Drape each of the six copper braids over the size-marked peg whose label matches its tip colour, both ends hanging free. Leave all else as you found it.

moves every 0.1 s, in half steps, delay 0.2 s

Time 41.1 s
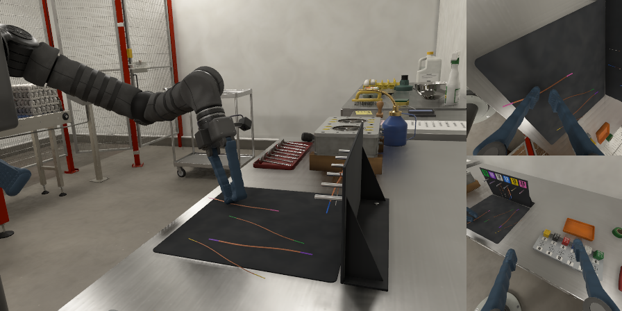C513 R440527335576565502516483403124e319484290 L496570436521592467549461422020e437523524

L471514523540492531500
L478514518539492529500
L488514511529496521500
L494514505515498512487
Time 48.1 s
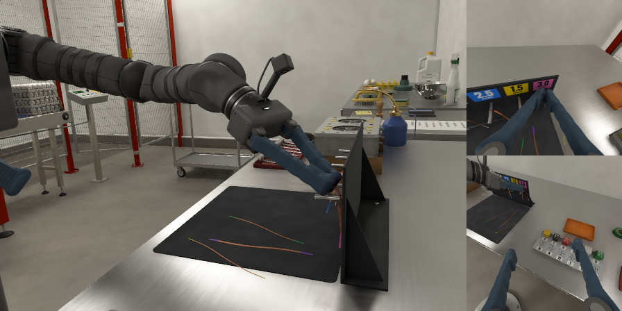C513 R440527335576565502516483403124e319484290 L531542370560551439429500430000e443509478

hold
hold
hold
L500500500500500500517
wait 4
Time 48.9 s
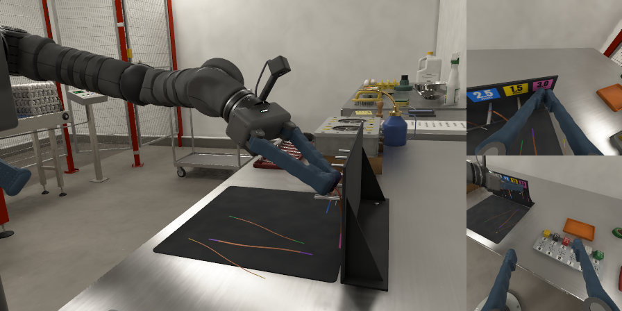C513 R440527335576565502516483403124e319484290 L531541370561550438429500430000e443509478

hold
hold
hold
hold
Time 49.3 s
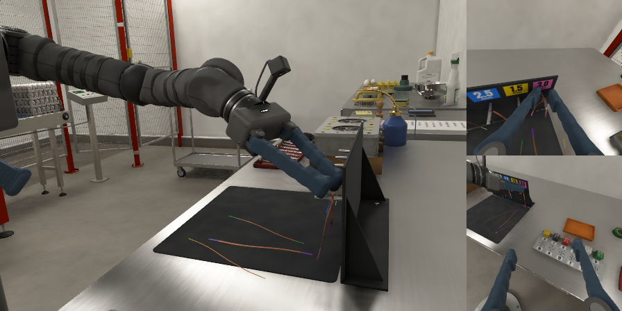C513 R440527335576565502516483403124e319484290 L531541370561550438429500430017e443509478

hold
hold
hold
hold
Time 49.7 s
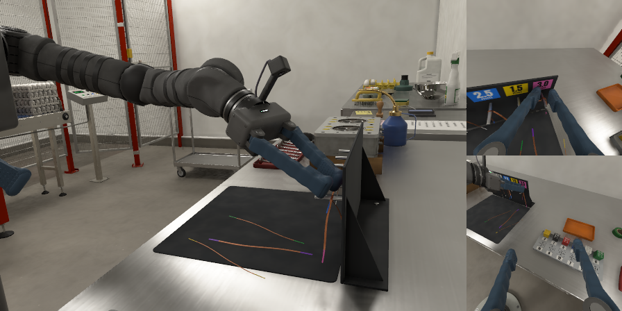C513 R440527335576565502516483403124e319484290 L531541370561550438429500430017e443509478

hold
L491488505500500500505
L482476509498500501500
L477472512496496504500
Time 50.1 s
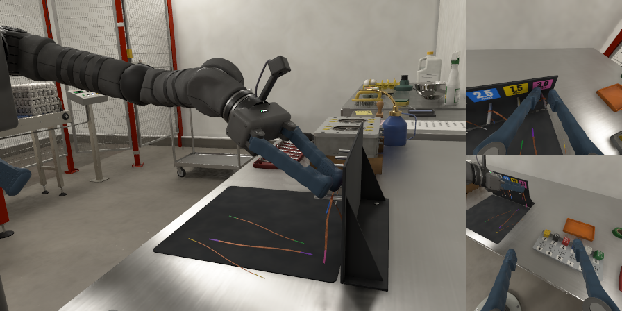C513 R440527335576565502516483403124e319484290 L531541370561550438429500430017e443509479

L473478514491490509500
L469486518488480515500
L466492526481474521500
L467496532478468522500
